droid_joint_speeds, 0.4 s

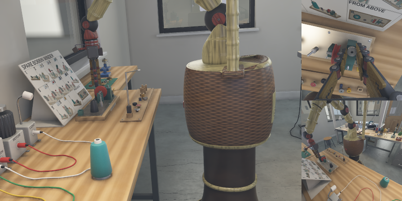R joints 0 30 18 93 0 38 157, 633 6 111, 0 0 -100, 40 -91 0, 22. Torso joints 249. Base. Camera -76 1525 471, 27 -92 -28, -96 -26 -7

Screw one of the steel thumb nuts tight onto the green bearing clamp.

[0.00, -0.02, 0.02, 0.00, -0.01, -0.01, -0.39, 0.72, 0.000, 0.000, 0.000, 0.000]
